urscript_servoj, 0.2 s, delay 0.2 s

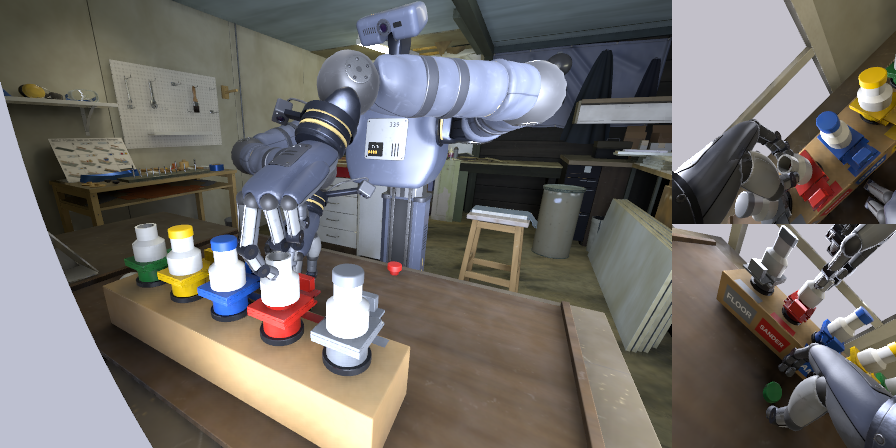R joints 74 11 -85 84 41 -73 68, 600 54 56, 1 1 -100, 99 17 1, 54, tips 15 12 125, 24 81 126, 6 81 126, -10 40 66, -22 39 59. L joints 96 24 -97 64 76 -57 35, 732 123 178, 1 1 -100, -98 18 -1, 20, tips 18 -26 124, 24 -60 126, 7 -60 125, -10 -43 56, -22 -42 50. Torso joints 662. Base. Camera 972 344 321, -82 -49 -29, -51 86 0
servoj([1.2990, 0.1938, -1.4901, 1.4657, 0.7091, -1.2815, 1.1802]) # right
rq_move(112) # right
set_thumb([0.015, 0.012, 0.125]) # right
set_index([0.024, 0.081, 0.126]) # right
set_middle([0.006, 0.081, 0.126]) # right
set_ring([-0.010, 0.040, 0.066]) # right
set_little([-0.022, 0.039, 0.059]) # right
servoj([1.6828, 0.4102, -1.6875, 1.1097, 1.3271, -0.9960, 0.6168]) # left
rq_move(203) # left
set_thumb([0.018, -0.026, 0.124]) # left
set_index([0.024, -0.060, 0.126]) # left
set_middle([0.007, -0.060, 0.125]) # left
set_ring([-0.010, -0.043, 0.056]) # left
set_little([-0.022, -0.042, 0.050]) # left
set_torso([0.662])
set_base([0.000, 0.000, 0.0000])

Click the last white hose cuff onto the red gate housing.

rq_move(110) # right
set_index([0.024, 0.082, 0.126]) # right
set_ring([-0.010, 0.040, 0.065]) # right
set_little([-0.021, 0.039, 0.059]) # right
servoj([1.6804, 0.4104, -1.6879, 1.1114, 1.3246, -0.9942, 0.6200]) # left
rq_move(245) # left
set_thumb([0.020, -0.061, 0.109]) # left
set_index([0.020, -0.040, 0.118]) # left
set_middle([0.006, -0.045, 0.118]) # left
set_little([-0.021, -0.041, 0.051]) # left
set_base([0.000, 0.000, -0.0003])
